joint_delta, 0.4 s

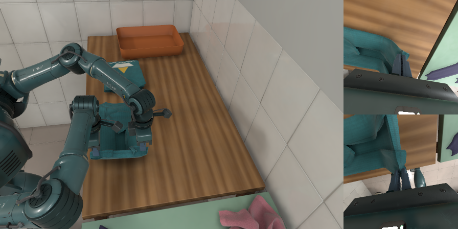R joints 117 18 -96 105 -65 86 -95, 368 -11 139, 0 0 -100, -1 -100 0, 6. L joints 117 1 -113 60 -55 86 52, 525 -13 140, -1 0 -100, 0 -100 0, 2. Torso joints 251. Base. Camera 469 -584 869, 18 69 -70, 98 -19 6

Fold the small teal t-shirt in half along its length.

R510484513478514514500501 L512512505502503515488498 B500500500
